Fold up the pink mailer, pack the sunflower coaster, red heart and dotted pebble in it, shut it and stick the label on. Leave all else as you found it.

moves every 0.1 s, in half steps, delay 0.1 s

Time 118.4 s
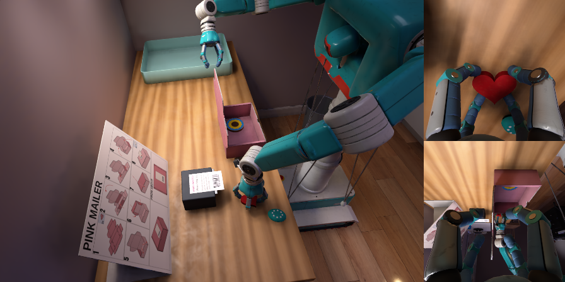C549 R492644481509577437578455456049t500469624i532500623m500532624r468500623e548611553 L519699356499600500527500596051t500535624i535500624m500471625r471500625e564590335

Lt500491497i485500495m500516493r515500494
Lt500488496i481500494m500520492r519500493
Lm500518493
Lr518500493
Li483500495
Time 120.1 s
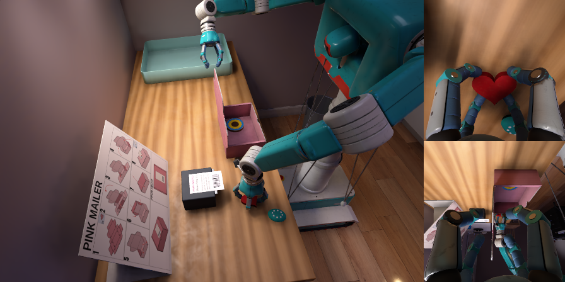C549 R492644481509577437578455456049t500469624i532500623m500532624r468500623e548611553 L520698356500600500527500596049t500534623i534500623m500472623r471500623e564590334

L502464499i483499495m499518493r518499493
L503484501i483499495m499518493r518499493
Li483498495m499518493r518498493
Li483498496m499518494r517498494
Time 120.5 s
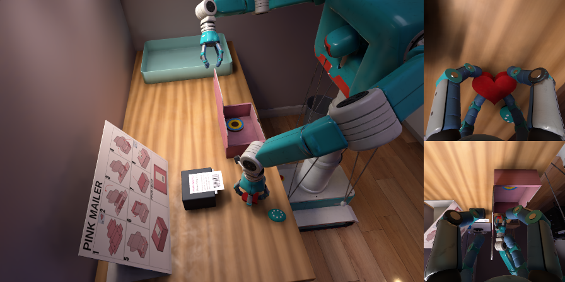C549 R492644481509577437578455456049t500469624i532500623m500532624r468500623e548611553 L520694356500600500527500596049t500534623i534500623m500472623r471500623e564586333

L503490505i483498495m499518493r517498493
L508452528498506501500i483498495m499518493r518498493
L513416554498510501500i483498495m499518493r518498493e497428511
L518412574496512502500i483498495m499518494r518498494
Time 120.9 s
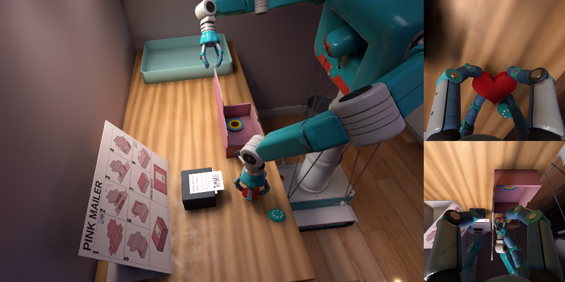C549 R492644481509577437578455456049t500469624i532500623m500532624r468500623e548611553 L521684362499600499531501595049t500534623i534500623m500471623r471500623e564578334

L522432585496514500500i483498495m499518493r518498494
L523462601496518500500i483498495m499518493r518498494
L523486612495520503500i483498495m499519493r518498493
L509496617495520503500i483498495m499519493r518498493
